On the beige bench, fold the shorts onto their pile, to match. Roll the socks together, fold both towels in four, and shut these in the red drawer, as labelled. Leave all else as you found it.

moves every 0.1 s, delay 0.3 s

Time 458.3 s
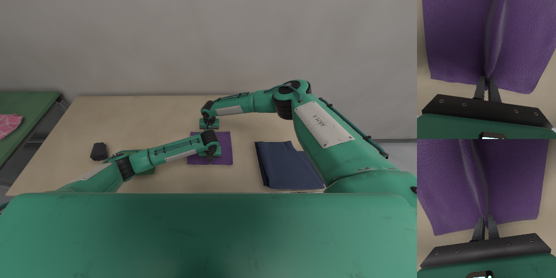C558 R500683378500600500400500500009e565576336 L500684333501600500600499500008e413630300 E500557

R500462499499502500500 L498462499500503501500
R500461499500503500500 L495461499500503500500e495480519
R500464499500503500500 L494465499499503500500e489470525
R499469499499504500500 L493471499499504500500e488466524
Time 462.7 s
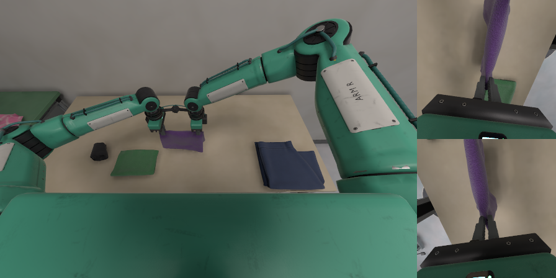C558 R487646354501600500499500600008e564542337 L441647354500600500501500400008e366588301 E500557

R501507496508501500500e491493499 L501507497508501500500
R500511493512501500500e487493499 L500511494512500500500
R501513492515501500500e489500500 L500513491515500500500
R501514488516500501500e493508501 L501514488516501500500
R501513486515500501500e496516502 L502513487515501500500
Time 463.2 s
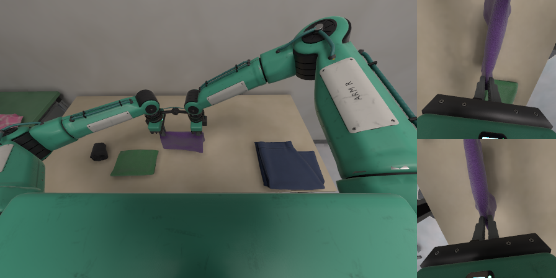C558 R486648353501600506500494600008e562541337 L441649354500600506500506400008e364588299 E500557

R502513484513501500500e496522502 L502512484513500500500
R501512481512501500500e494520502 L501512481512500499500
R501512479512500500500e488518501 L500513478512500499500
R500512478512500500500e482515500 L500512478512499500500
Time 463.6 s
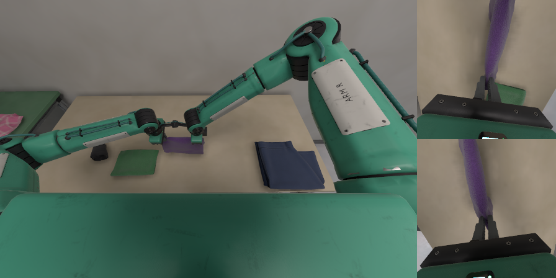C558 R487654349500596528500472596008e559543337 L441655349500596528499528404008e360591292 E500557

R501514478510500500500e481517499 L501513478510499500500
R501514479509500500500e489526499 L501513480509500500500e498506491
R501514480509500500500e497536499 L501514481508500500500e498509486
R502515481509500500500e499539498 L501514481508500500500
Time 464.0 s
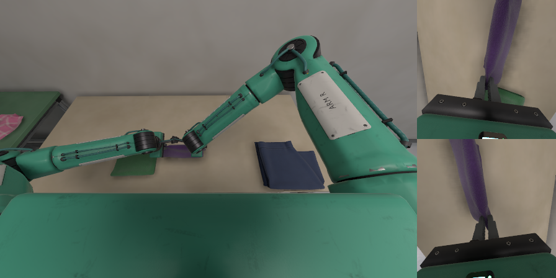C558 R486660341500590544501456590007e554551338 L441661341500590544500544410008e357595283 E500557

R501515481508500500500e500540496 L501514480508500500500
R501515480508500500500e499541494 L501515480508499500500
R501515480508500500500e499541492 L501515481508499500500
R500516480508500500500e500540491 L501515481508500500500
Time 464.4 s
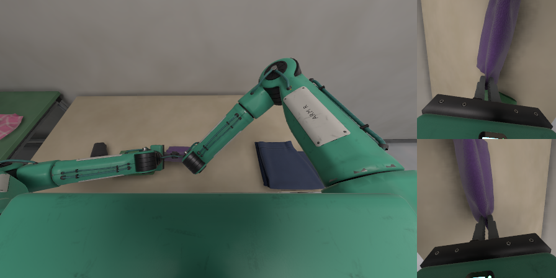C558 R486667332500583555501445583007e551565337 L441668332500584555500555416008e355599276 E500557

R501516481507500500500e500539489 L501515481506500500500
R501516481506500500500e497533489 L501515481505500500500
R501516480505500500500e497532487 L501516480505500500500
R501515481505500500500e499532486 L500516481506500500500
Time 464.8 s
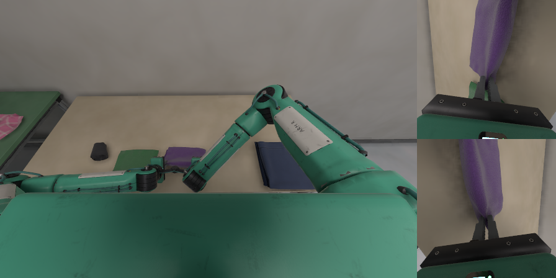C558 R486674324500577564500436577007e551583334 L441675324500577564500564423008e355604270 E500557

R501512485505500500500e499525488 L501512485505500500500
R501508490e496513493 L501508490
R501504495e497505497 L501504495
R500501498501500500500
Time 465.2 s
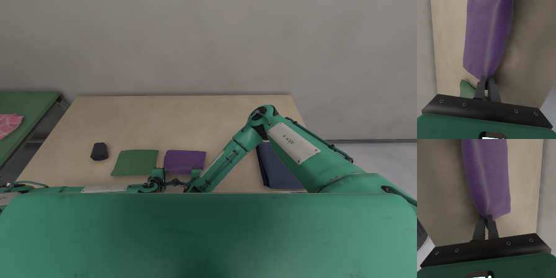C558 R486681316500571570500430571007e550598328 L441682316500571570500570429008e356609265 E500557

hold
R501500499
R501499500500499500519 L500499500500500500518
R501496502 L500496502
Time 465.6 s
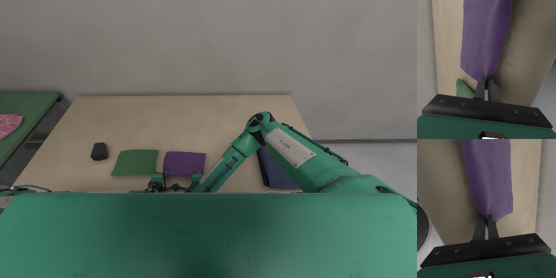C558 R486683314500569572500428569007e549602326 L441684314500570572500572430008e357610263 E500557

R501494503500500500520 L501493503500500500517
R501494495 L501493495
R501494484500500500504 L501494485500500500503
R501494479 L500494480
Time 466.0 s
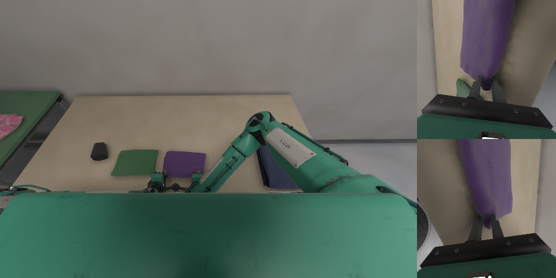C558 R486683314500569572500428569027e549601327 L441684314500570572500572430026e357610263 E500557

R501493480 L500493480
R501490484e494500499 L501490484
R501486488500500500503 L501486488500499500504
R501481491 L501481491
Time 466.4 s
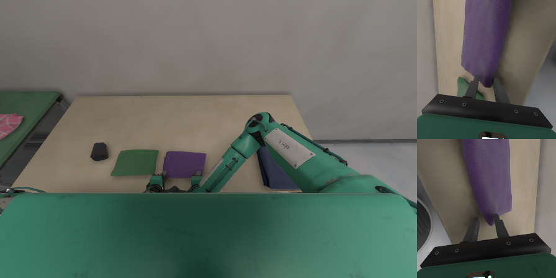C558 R486680309500569572500428569034e548602326 L441681309501570572500572430033e355609261 E500557

R501479492 L501478492
R501481495 L501481494
R500486497 L500486496
R501493499 L501493498
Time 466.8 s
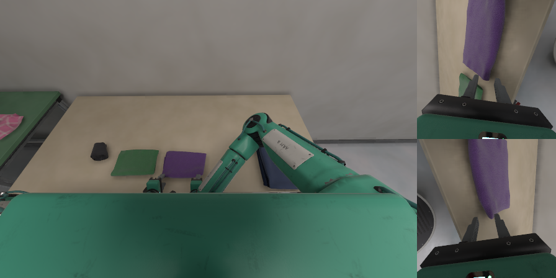C558 R487675304500570572500428570037e546602326 L441675304500570571500571430037e354608259 E500557

R501497499
L501499500
hold
hold
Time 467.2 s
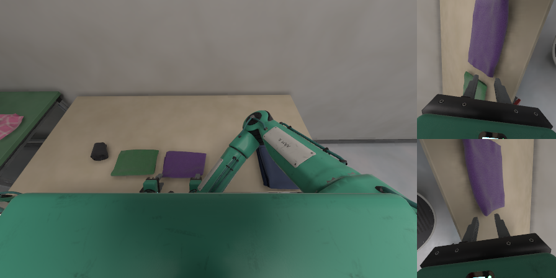C558 R487669303500569572500428569037e546600327 L441669302500570571500571430037e353606258 E500557

hold
B499502500
B495506500
B490511500
B485518500
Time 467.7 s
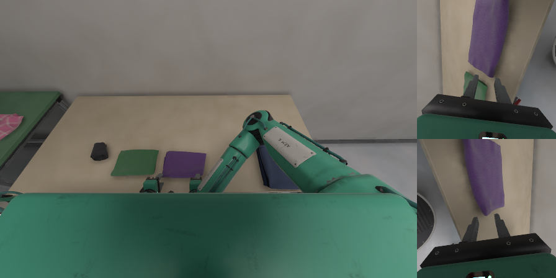C558 R487669303500569572500428569037e546600327 L441669302500570572500572430037e353606258 E500557

B480524500
B475530500
B471534500
B467539499
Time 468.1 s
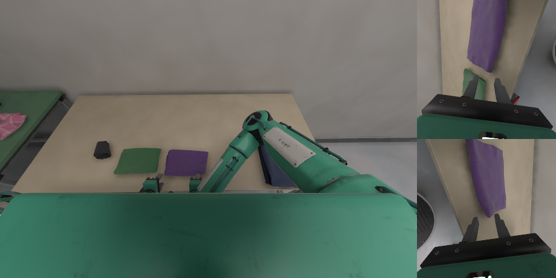C558 R486669302500570572500428570037e545600326 L441669302500570571500571430037e352606257 E500557

B464543499
B461546500
B458549500
B457551500
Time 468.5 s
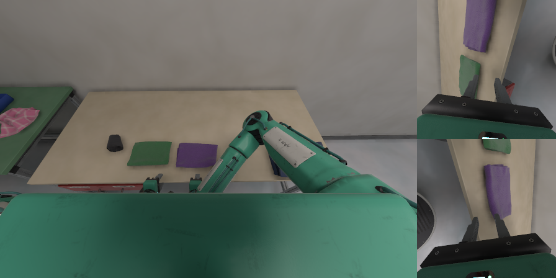C558 R486669302500569572500428569037e543600324 L441669302500570571500571430037e350606255 E500557

B455554500
B455553499
B455553499
B455553500
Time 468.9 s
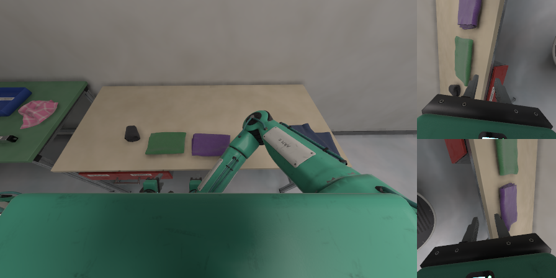C558 R486669302500569572500428569037e545600326 L441669302500570572500572430037e352606258 E500557

B456552500
B459548500
B461546500
B465542499
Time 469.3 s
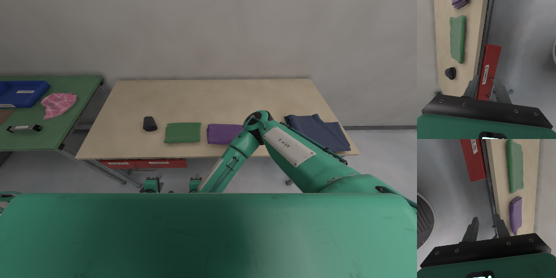C558 R486669302500569572500428569037e546600327 L441669302500570571500571430037e352606258 E500557

B468538499
B472533500
B477528500
B481522500
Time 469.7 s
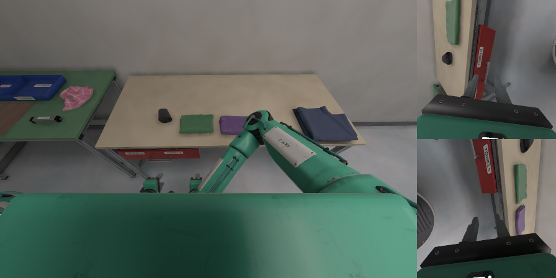C558 R487669303500569572500428569037e547600327 L441669303500570572500572430037e353606259 E500557

B485517500
B491511500
hold
hold
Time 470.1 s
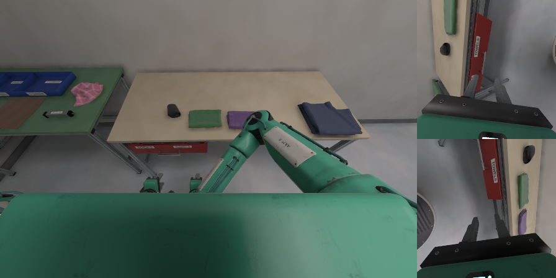C558 R487669303500569572500428569037e547600327 L442669303500570572500572430037e354606259 E500557

hold
hold
hold
R500499498
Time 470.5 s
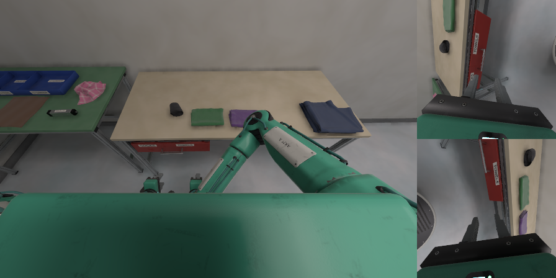C558 R487669303500569572500428569037e547600327 L442669303500570572500572430037e353607258 E500557

R501503499e501503500 L501503499e500503501
R502509500e501509500 L502509500e500510501
R501516500e500516501 L502515500e500516500
R501521499e500520500 L501521499e500520500
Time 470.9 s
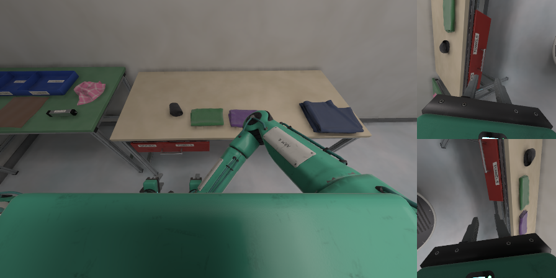C558 R487669303500569572500428569037e546600327 L441669302500570572500572430037e353606258 E500557

R501525499e500523499 L500525499e500521500
R500524499e500522499 L501523499e500521500
R501520499e500521500 L501520499e500520500
R501518499e501519501 L501518499e499520500
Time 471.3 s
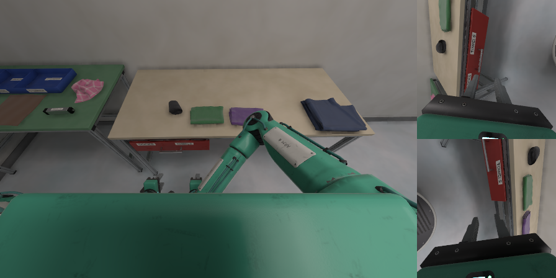C558 R487669303500569572500428569037e546601327 L441670302500570572500572430037e353607258 E500557

R501519500e501520501 L501519499e500520500
R501520500e500520500 L501520499e500520500
R501519499e500519500 L501519499e500519501
R500518499e500519500 L501518499e500519501
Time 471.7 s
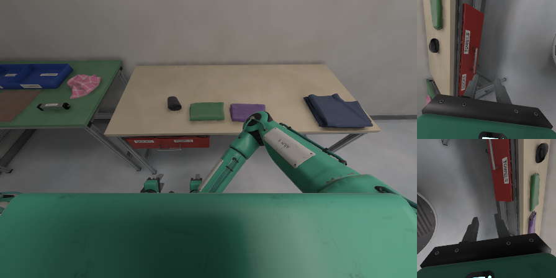C558 R487670303500569572500428569037e546601326 L441671303500570572500572430037e353607258 E500557

R500517499e500519501 L501517499e499519500
R501514499e500518502 L501514499e498518501
R501507499e500510502 L501507500e499511501
hold
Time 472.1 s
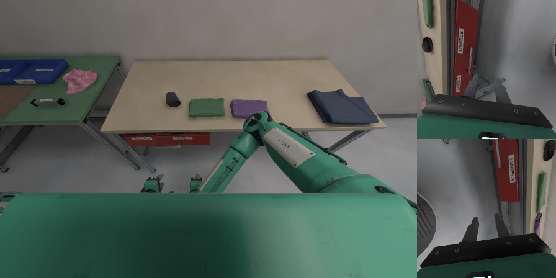C558 R487670303500569572500428569037e546601326 L441671302500570572500572430037e353607258 E500557

L500499499
hold
hold
R502499501500500500503 L500500501
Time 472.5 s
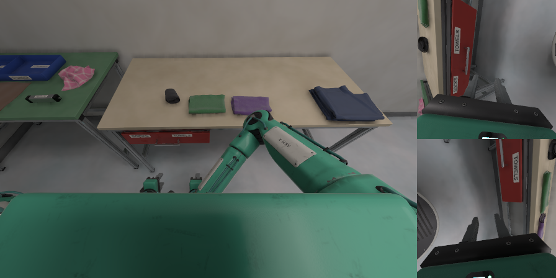C558 R487668303500569572500428569037e546600327 L441669303500570572500572430037e353606258 E500557

R506492508499500500500 L499501508
R511484516 L497503516501500500500
R516478527498500500500 L496505525
R520473534497500500500 L494506532501500500500
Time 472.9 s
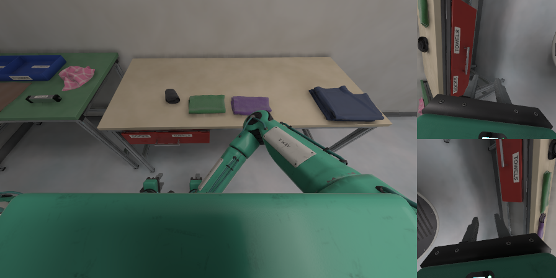C558 R487669303500569572500428569038e546600327 L441670303500570572500572430037e353606258 E500557

R521473537496500500500e540460515 L494507534502500500500
R520475538496500500503e540460511 L494508532
R519477539497500500500e541462507 L494508532501500500500
R519481540497500501500e540464503 L495508531501500501500
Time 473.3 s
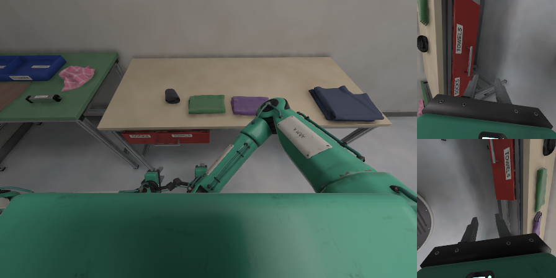C558 R492661312500571570500430571040e559589333 L439672312500569572501572431037e353605261 E500557

R519485541497500500500 L496509531502500501500
R518488541496500500503 L496509530502500500500
R517489543495500500500 L495510529e506501513
R517490543495500500500 L496510528501500500500e506501514
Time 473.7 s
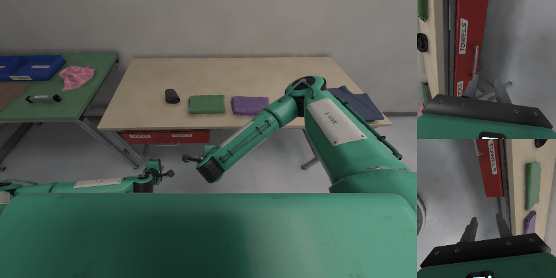C558 R501650332500576565500435576043e576572336 L436676328500568574500574432037e353604266 E500557

R516491544495500501500 L497510528
R515493545494500501503e520482494 L497511527501500500500
R515494547494500500500 L498512527502500500500
R514495545495500500500 L498512525
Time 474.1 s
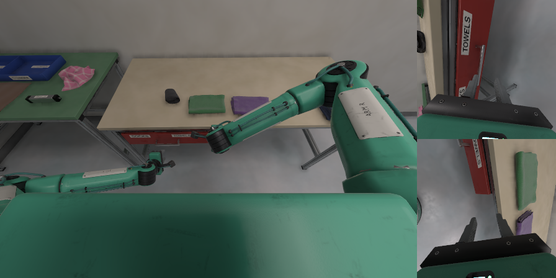C558 R508645348500580560499440580046e591561334 L434680340499566575500575434037e356605271 E500557

R512497537496500500500 L498509520
R508498524 L499505512
R504498512499500500500 L500502505
L500500501501500500500
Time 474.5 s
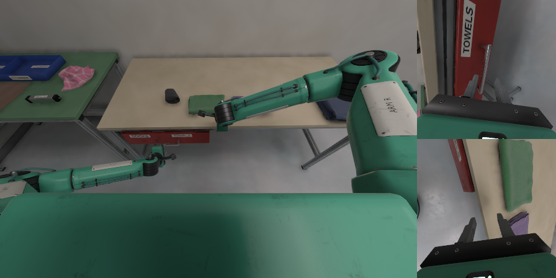C558 R515642371500585552500448585049e598554332 L432686354500565576500576435037e359608275 E500557

hold
hold
R501500499 L501499499
hold
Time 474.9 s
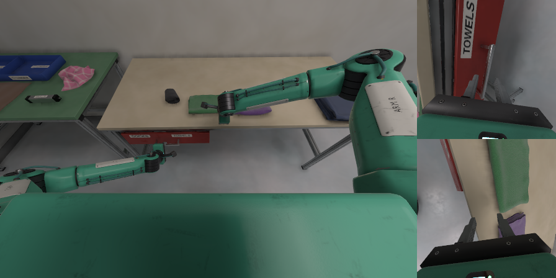C558 R517642378500587550500450587049e598553331 L432688357500564576500576436037e360609276 E500557

R501500499
hold
R501500499
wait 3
L501502502
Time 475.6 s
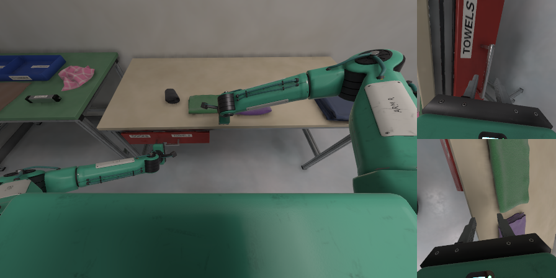C558 R517642378500587550500450587049e598554331 L432688357500564577501577436037e361609276 E500557

L501505506
L501508510
L500510513500500500497
L500511513500500500497
L500510512
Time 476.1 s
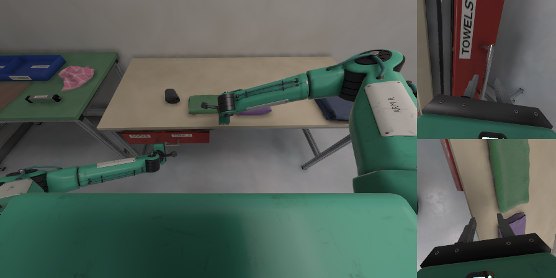C558 R517642378500587550500450587049e598554331 L432689359500564577501577436037e361610277 E500557

L500508510
L501505507
hold
L500499500
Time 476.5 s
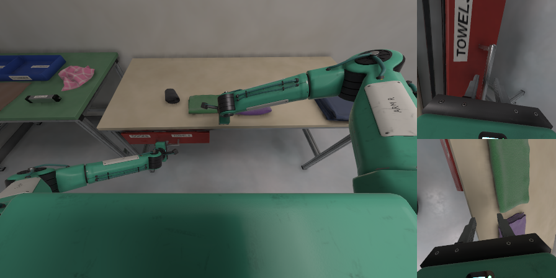C558 R517642378500587550500450587049e598554331 L431694365500564577501577436034e365612279 E500557

hold
hold
hold
hold
L500499500
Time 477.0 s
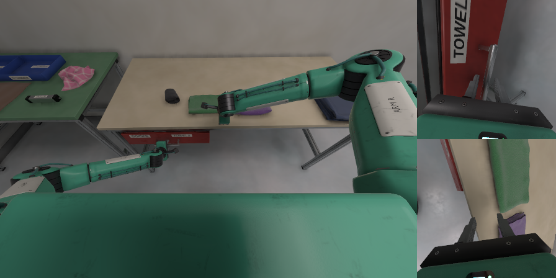C558 R517642378500587550500450587049e598554331 L431696367500564577501577436034e366613280 E500557

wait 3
L500499499499500500466
hold
hold
L501499499
hold
hold
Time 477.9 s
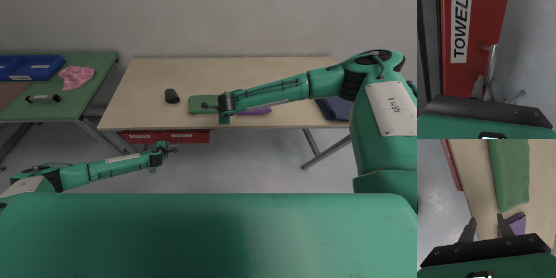C558 R517642378500587550500450587049e598554331 L431696367500565576500576435016e366613280 E500557

L501499496500500500517
L501499491
L500499485
L500499480501500500496
L501500477500500500492
L501500475
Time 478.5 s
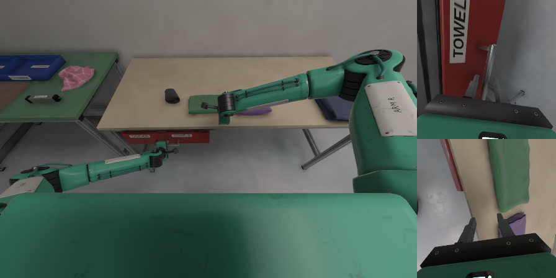C558 R517642378500587550500450587049e598554331 L431696365500565576500576435033e365613279 E500557

L501503475500500500495
L501503476
L501504474499500500495
L500503474
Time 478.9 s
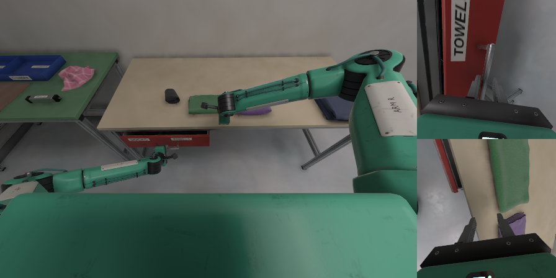C558 R517642378500587550500450587049e598554332 L431695357500564577500577436027e363613275 E500557

L500503474498500500495
L500503475
L500503474498500500495
L500502474
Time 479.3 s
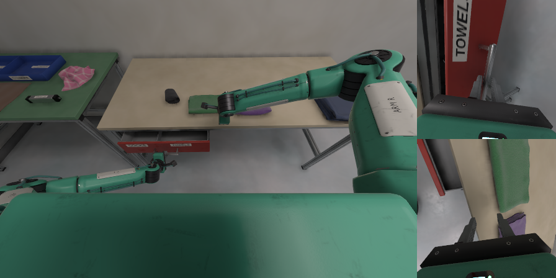C558 R517642378500587550500450587049e598554332 L432695347500563577500577437020e360613269 E500557

L500501475499500500492
L500501475
L500500475
L499500475
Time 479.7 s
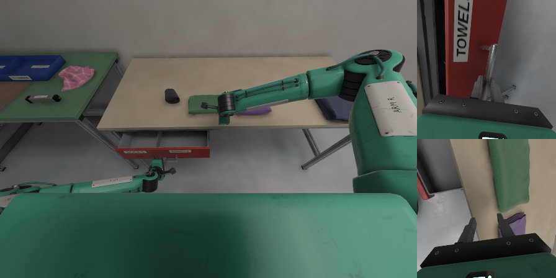C558 R517642378500587550500450587049e598554331 L432694337500564577500577436017e358612264 E500557

L499499476
L499499476
L499499479
L499498484
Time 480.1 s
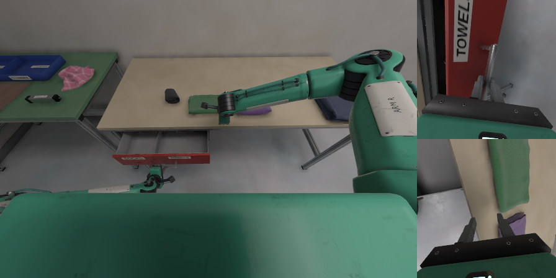C558 R517642378500587550500450587049e598554331 L432694326500564577500577436017e357612259 E500557

L499498490
L499498495499499500500
hold
hold
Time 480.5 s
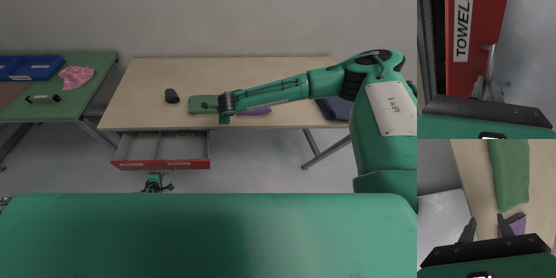C558 R517642378500587550500450587049e598554331 L432694318500564577500577436017e356612255 E500557

hold
L499498497
L499498495
L499498493
L499498493
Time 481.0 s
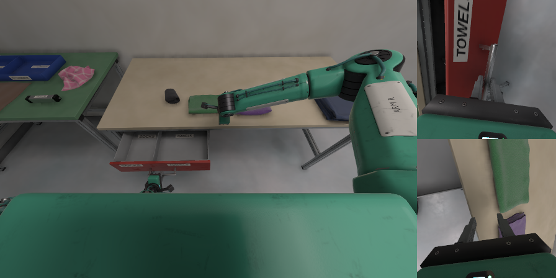C558 R517642378500587550500450587049e598554331 L432694317500565576500576435016e356612255 E500557

L499498493
L499498493
L499498492
L499498492
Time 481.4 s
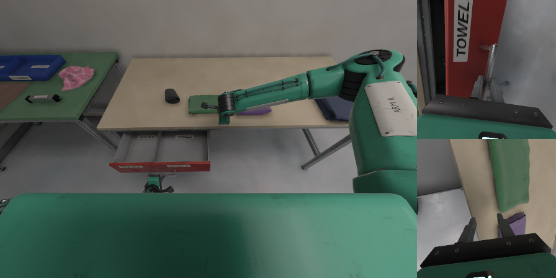C558 R517642378500587550500450587049e598554331 L432694315500565576500576435016e355612254 E500557

L499498493
L499498493
L499498493
L499498493
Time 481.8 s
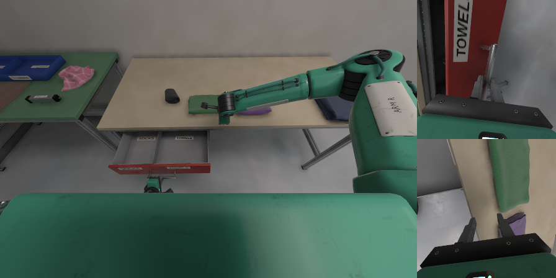C558 R517642378500587550500450587049e598554331 L432694312500565576500576435016e355612253 E500557

L499499493
L499499492
L499499492
L499499493
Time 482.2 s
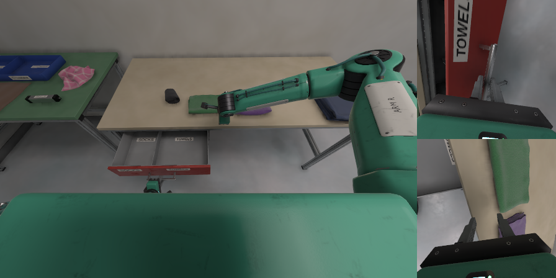C558 R517642378500587550500450587049e598554331 L433694310500565576500576435016e355612252 E500557

L499499493
L499499493
L499499492
L499499492
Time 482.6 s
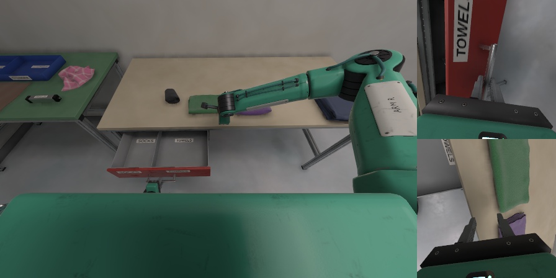C558 R517642378500587550500450587049e598554331 L433694307500565576500576435016e355612251 E500557

L499499492
L499499493
L499499493
L499499493
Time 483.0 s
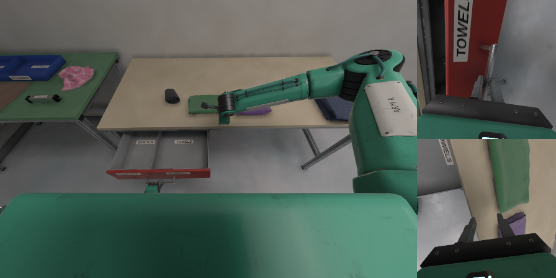C558 R517642378500587550500450587049e598554331 L433694305500564576500576436016e354612249 E500557

L499499493
L499499493
L499499493
L499499492
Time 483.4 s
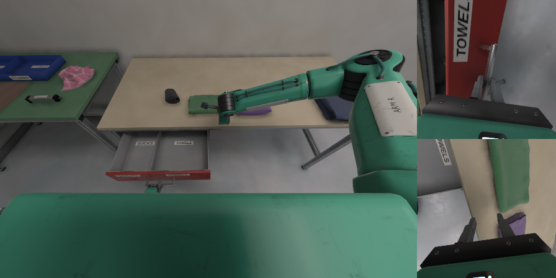C558 R517642378500587550500450587049e598554331 L433694302500564576500576436016e354612248 E500557

L499499492
L499499493
L499499493
L499499493
